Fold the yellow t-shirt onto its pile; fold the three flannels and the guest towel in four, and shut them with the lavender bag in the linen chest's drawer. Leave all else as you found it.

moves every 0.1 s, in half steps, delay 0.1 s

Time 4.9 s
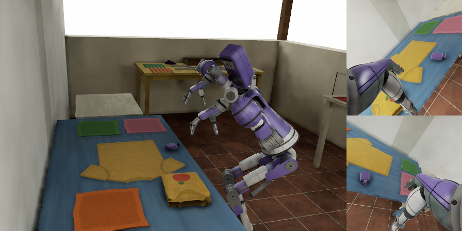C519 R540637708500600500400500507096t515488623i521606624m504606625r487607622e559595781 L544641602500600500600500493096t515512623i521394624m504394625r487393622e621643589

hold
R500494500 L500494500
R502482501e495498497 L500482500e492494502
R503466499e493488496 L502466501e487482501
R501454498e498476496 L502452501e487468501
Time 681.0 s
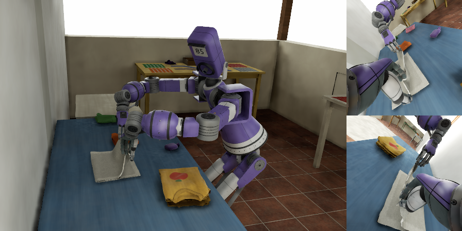C519 R442664634494600499520500402000t517541623i522556625m504556625r487550622e473614721 L457659569495600498532500405048t515484624i521422625m504422625r487421622e537611540

R483472496 L494488491499500502500
R488482499 L496492492499500502500
R494490498501500503500 L498496496
hold
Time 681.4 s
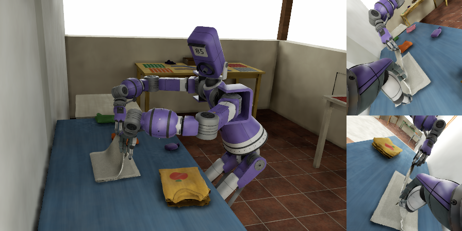C519 R439659634494600499519500402000t517541623i523556625m504556625r487550622e473612719 L456656567494600498532500405048t515484624i521421626m504421625r487421622e536610541

Li500501500
hold
Lm501500500
hold
R501500503 Li500502499
R499500504 L501500503 B501502500
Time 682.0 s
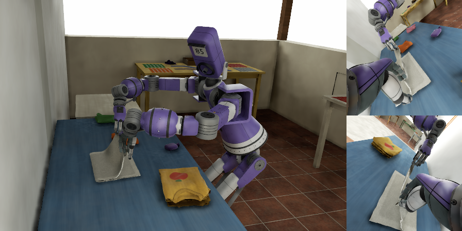C519 R439659634493600499519500402000t517541623i523556625m504556625r487550622e473612719 L456656567494600497532500405048t515484624i521421626m504421625r487421622e536610541

R500500507 L500500507 B501503500
R502502508 L501500510i499501500 B502504500
R502500511 L501500513m500501500 B502506500
R502500516 L502500516 B503507500
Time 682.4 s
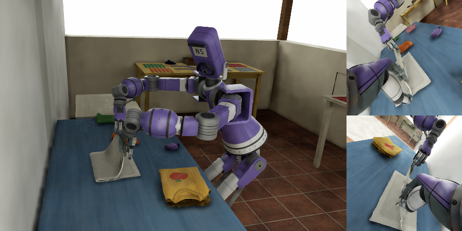C519 R439659634493600499519500402000t517541623i523556625m504556625r487550622e473612719 L456656567493600497532500405047t515484624i521422625m504422625r487421622e536610539

R502500518 L503502517m499500500 B503508500
R503500521 L504500519 B504509500
R502500523e506494521 L502500523 B504511500
R503500524 L502500526 B505512501
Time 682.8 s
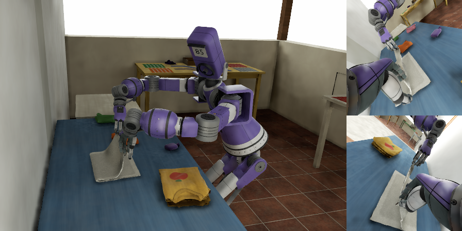C519 R439659634493600499519500402000t517541623i523556625m504556625r487550622e474612719 L456656567493600497532500405047t515484624i521422625m503422625r487421622e536610535

R502500526 L503500524i500500501 B505512501
R504500529 L504500529m501500500e500494500 B506513500
R503500531 L503500531e500492500 B506514500
R503500531 L503500531 B506515500
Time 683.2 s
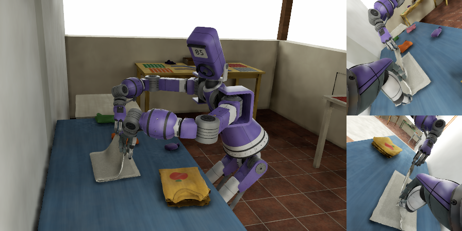C519 R438659634493600499519500402000t517541623i523556625m504556625r487550622e475611719 L456656567494600497532499405048t515484624i521422626m504422625r487421622e535609529

R505500532 L503500531i500500499 B506515500
R506498535 L506498535 B506515500
R504500534 L504500534 B506516501
R503502535 L504500534 B506516501
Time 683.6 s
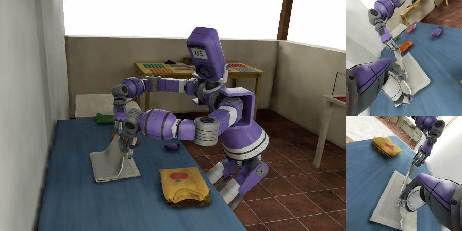C519 R439659634493600499519500402000t517541623i523556625m504556625r487550622e476612718 L456656567494600497532500405048t515484624i521422625m504422625r487421622e534609524

R505500532501500498500 L504500534 B507516500
R506500535 L506500535 B507516500
R504502534 L504500534 B506515500
R504500534e516494527 L504500534 B506515500
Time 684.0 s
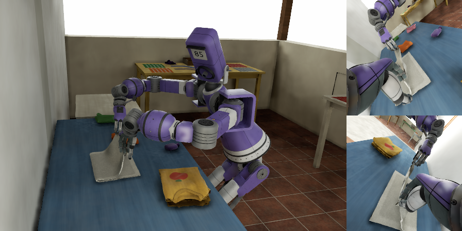C519 R439659634494600499519501402000t517541623i523556625m504556625r487550622e478612716 L456656567494600497532500405048t515484624i521422625m504422625r487421622e531609515

R504498534 L504500534 B506515500
R503500531 L503500531 B506515501
R504502529 L503500528e492492504 B506514501
R503500528 L504500527 B506513500
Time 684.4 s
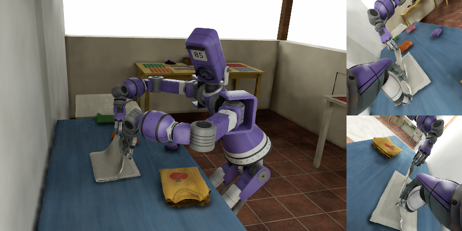C519 R439659633494600499519501402000t517541623i523556625m504556625r487550622e480612714 L456656567494600497533500405048t515484624i521422625m504422625r487421622e529609510

R502500526 L504500527 B505511500
R503500524 L503500524 B504510500
R503500521 L503500521m500500499 B504510500
R503500521 L502500518i500499500 B504509500
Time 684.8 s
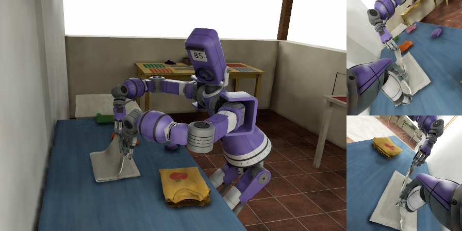C519 R439659634494600499519500402000t517541623i523556625m504556625r487550622e482612712 L456656567493600497532500405048t515484624i521422625m504422625r487421622e527608506

R502500516 L502500516 B503508500
R500500514 L502500516 B502506500
R501500513 L501498513m499500500 B502505500
R502498508 L500500507m499500501 B502504501
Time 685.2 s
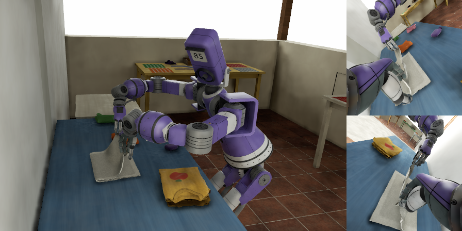C519 R439659634494600499519500402000t517541623i523556625m504556625r487550622e483612711 L456656567494600497533500405048t515484624i521421625m504421624r487421622e525608503

L499500504m500500501
R500500500 Li500501500
hold
hold
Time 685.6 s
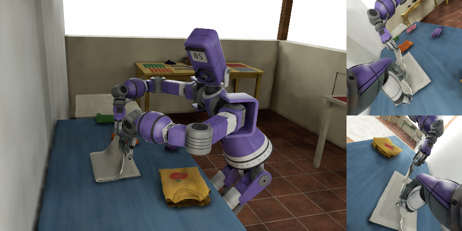C519 R439659633494600499519501402000t517541623i523556625m504556625r487550622e483612711 L456656567494600497533500405048t515484624i521421625m504421625r487421622e525608503

hold
hold
R497490498499500502500 L497490498
R491480496 L495480497499500502500
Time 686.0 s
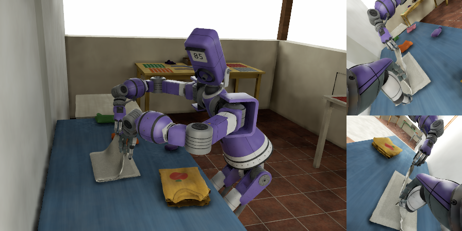C519 R438659633494600499519500402000t517541623i523556625m504556625r487550622e483612711 L456656567494600497533500405048t515484624i521421625m504421625r487421622e525608503

R483468493499500504500 L489468495498500506500
R478460490500502507500 L484462492497500508500
R472454488499502509500 L479456488497500508500
R467452488496502509500 L476454489497498508500
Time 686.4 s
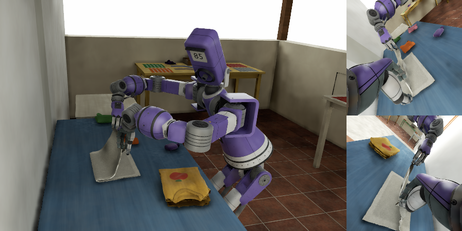C519 R434650631489599499518501402000t517541623i523556625m504556625r487550622e481609708 L453648565489599496533500405048t515484624i521421625m504421625r487421622e524605503

R466456487496502509500 L472456488497498508500
R464460486498502511500 L470460487497498508500
R462466485498502511500 L468466486496498509500e489478509
R462474485499502509500 L468474486496498509500i500501501
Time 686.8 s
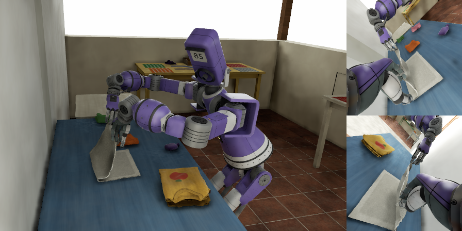C519 R427643629483598497517500401000t517541623i523556625m504556625r487550622e479607705 L447640563484599494534500406048t515484624i521422625m504421625r487421622e523603505

R461480486498502511500 L466480487498498511500
R459488485499504512500 L463488487498498511500i500499500
R453492483498504513500e487490477 L457494486495496511500i500500499
R448496480498504513500 L452498482495494511500
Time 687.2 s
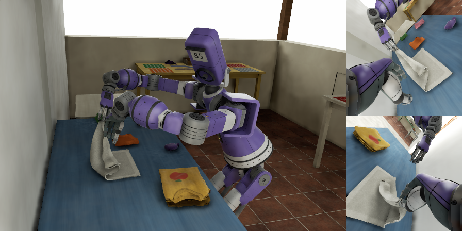C519 R418639626476597496515500401000t517541623i523556625m504556626r487550622e476606700 L439636560477597492535500406048t515484624i521422626m504421625r487421622e521601506

R442498478498506513500 L446498481494494513500
R439498476497506515500 L441498480494494516500e475496519
R440500479497506515500 L441500480493494514500e477496521
R445500482498506513500 L446498481494494513500e477500521
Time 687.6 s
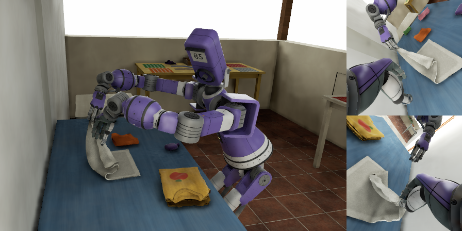C519 R403638621465594496511500401000t516541623i523556625m504556626r487550622e471605691 L425636555467593486540500408048t515484624i521422625m504421625r487421622e515601511

R457498486499504512500 L456500487496496509500e481500518
R469502489 L466504490498498506500
R481520492499502504500 L480520494499498504500
R492540497 L494538498
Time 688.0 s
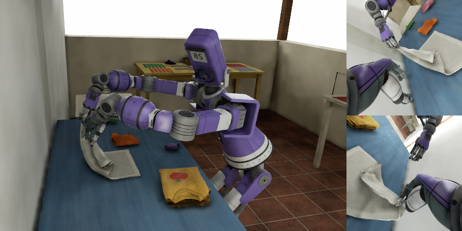C519 R396639618460592496509500400000t516541623i523556625m504556626r487550622e469605686 L418636553464592484542500409048t515484624i521422625m504421625r487421622e512601514

R505530503501500498500 L506530502499500497500
R519508508501498496500 L520510506502502494500
R537496513501496491500 L537496513504504491500
R551496517502494487500 L551494517505506489500
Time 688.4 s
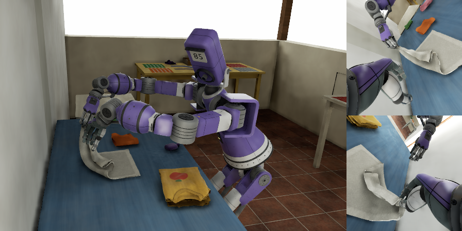C519 R400643620463593496510500401000t516541623i523556625m504556625r487550622e470607689 L422641554467593485541500409048t515484624i521422625m504421625r487421622e513603513

R556496520501492484500e512494532 L560494518506508487500
R558496522501492484500e512492532 L562496519507506486500
R558496522503492485500e513496530 L562498519507506486500
R553500518502492487500e513498528 L554500519504506486500
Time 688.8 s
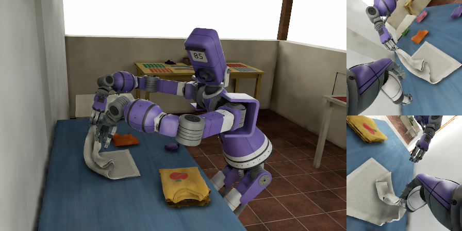C519 R413643624473596496516500401000t517541623i523556625m504556625r487550622e473607696 L435640558475596490536500407048t515484624i521422625m504421625r487421622e519603508

R547506517502492489500 L549506516503504488500
R544516517502494489500 L545516515504502491500
R542522513501494491500 L545522515503502492500e519502486
R541530515500494493500 L544530517503502492500e519506486
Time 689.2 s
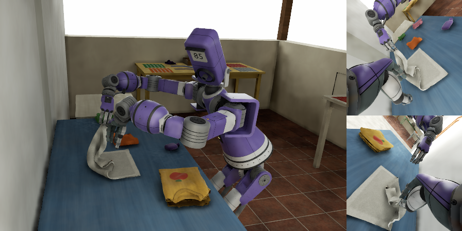C519 R422645627480598496520500402000t517541623i523556625m504556625r487550622e476607702 L445643562482598493534500406048t515484624i521422625m504421625r487421622e523603505

R541536515502494494500 L542536516503502495500e519510486
R539540514503494492500 L541542515502502494500
R534538513502494494500 L537538513502502494500
R530540513502496494500 L536540512503502495500
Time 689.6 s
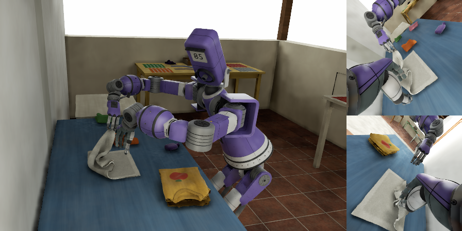C519 R430652630485599496524500403000t517541623i523556625m504556625r487550622e479610705 L453650564485599494533500406048t515484624i521422625m504421625r487421622e526605502

R528540512502496494500 L533540512503502495500
R528538509502496494500 L531540511502502494500
R527540511502496494500 L528540509501502496500
R527542511501496496500 L528546509502502497500
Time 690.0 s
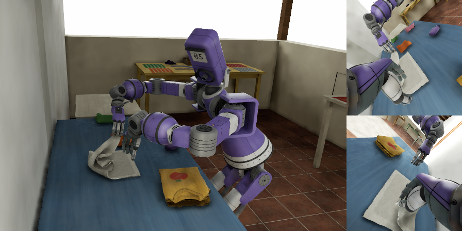C519 R437662632489599497527500404000t517541623i523556625m504556625r487550622e482614709 L461660567489599496532500405048t515484624i521422625m504421625r487421622e529610500

R524544511501496496500e511508512 L527548511502502497500
R521544509501496496500 L525546509
R517544507502496497500 L522546507499500497500
R516540506502498497500 L517542507e503510499
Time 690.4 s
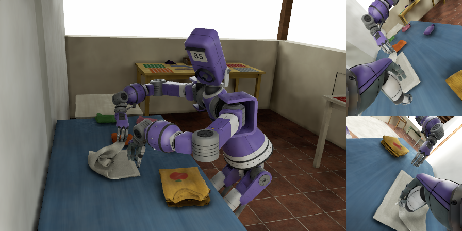C519 R442671634492600497530500405000t517541623i523556625m504556625r487550622e484617711 L466670569491600497531500405048t515484624i521422625m504421625r487421622e532614499

R511530505 L513534506501502498500
R507522504 L509524504
R503512502 L504514501
hold
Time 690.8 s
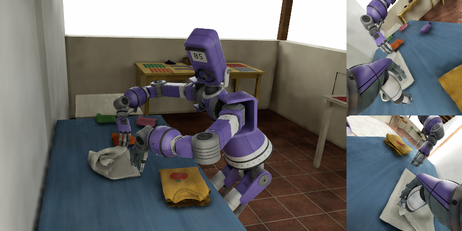C519 R443676635493600498530500405000t517541623i523556625m504556625r487550622e485619712 L468675570492600498530500405048t515484624i521422625m504421625r487421622e532616499

hold
hold
L498496503501494498500t500495500i500505500m500505500r500505500
L496492507503490499500
L492488512504484501500t500495500m500505500r500505500
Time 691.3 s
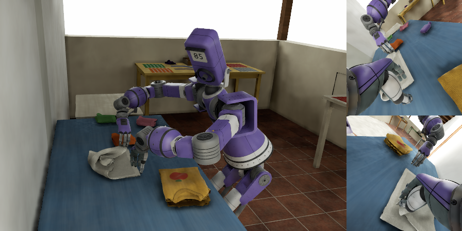C519 R443676635493600498530500405000t517541623i523556625m504556625r487550622e485619712 L468675570492600498533501406043t515482624i521425625m504424625r487424622e532616499

L492486516506480499500t500496500i500504500m500505500r500504500
L489486519507476497500i500501500m500501499
L488484518507474500500t501488498i500507499m500504499
L487484520509474501500t500499500i500500501m500501500
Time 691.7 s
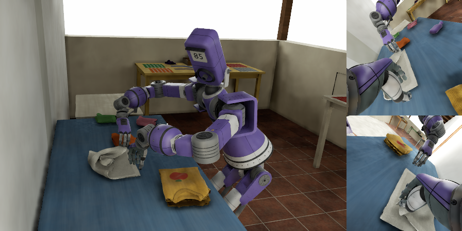C519 R443676635493600498530500405000t517541623i523556625m504556625r487550622e485619712 L466672574493600501547504412034t515477624i521429625m504428625r487429622e531615500

L487484520509474501500t501490498i500505500m500504500
L488486521509472501500t499505501i500498501m500500501
L488488521508472503500i500499500m500499500e493496503
L488490521508474503500
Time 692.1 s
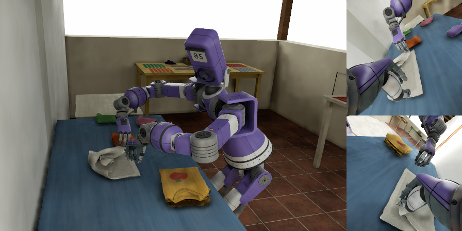C519 R443676635493600498530500405000t517541623i523556625m504556625r487550622e485619712 L463669578492599506563510423026t515473624i521431625m504431625r487429622e530614500

L488492521508474503500
L489492519507472504500
L489494519507472504500
L490496522507474507500
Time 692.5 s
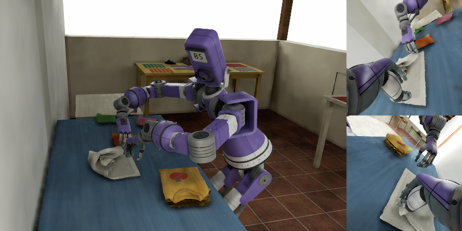C519 R443676635493600498530500405000t517541623i523556625m504556625r487550622e485619712 L461667582488599508575514436032t515477625i521430625m504430625r487429622e528616501

L490500522507474507500
L490500522504474508500
L488500521504472508500
L489500524503472509500
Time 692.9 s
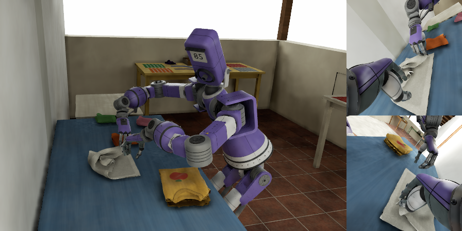C519 R443676635493600498530500405000t517541623i523556625m504556625r487550622e485619712 L459666587482598510585521452032t515477625i521430625m504430625r487429622e525621504

L489502524503472509500
L489502524503474509500e473526530
L490504522503474509500e473522530
L490504522501474510500e471528536
